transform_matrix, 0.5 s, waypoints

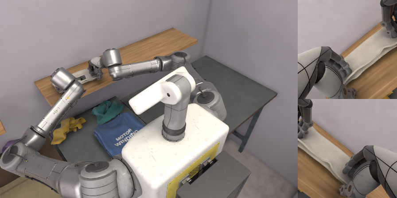R 722 -87 394, 22 2 -97, 97 9 22, 28, tips 15 29 134, 25 73 135, 7 74 135, -11 73 132. L 722 90 391, 22 -3 -98, -97 11 -22, 35, tips 14 -25 134, 25 -77 136, 7 -77 135, -11 -75 131. Base. Camera -232 330 1139, 57 -47 -67, -64 -77 0
right matrix: -0.093 0.970 0.223 0.722 0.996 0.091 0.023 -0.087 0.002 0.224 -0.975 0.394; gripper: 0.028; thumb: 0.015 0.029 0.134; index: 0.025 0.073 0.135; middle: 0.007 0.074 0.135; ring: -0.011 0.073 0.132
left matrix: -0.112 -0.969 0.219 0.722 -0.994 0.108 -0.029 0.090 0.004 -0.221 -0.975 0.391; gripper: 0.035; thumb: 0.014 -0.025 0.134; index: 0.025 -0.077 0.136; middle: 0.007 -0.077 0.135; ring: -0.011 -0.075 0.131
base: 0.000 0.000 0.000

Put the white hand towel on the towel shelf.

right matrix: -0.094 0.973 0.212 0.714 0.996 0.092 0.019 -0.087 -0.001 0.213 -0.977 0.411; gripper: 0.050; thumb: 0.014 0.017 0.134; index: 0.025 0.084 0.135; middle: 0.007 0.085 0.135; ring: -0.011 0.086 0.132
left matrix: -0.112 -0.971 0.210 0.713 -0.994 0.108 -0.030 0.090 0.006 -0.212 -0.977 0.408; gripper: 0.058; thumb: 0.012 -0.014 0.134; index: 0.025 -0.085 0.136; middle: 0.007 -0.087 0.135; ring: -0.011 -0.085 0.131
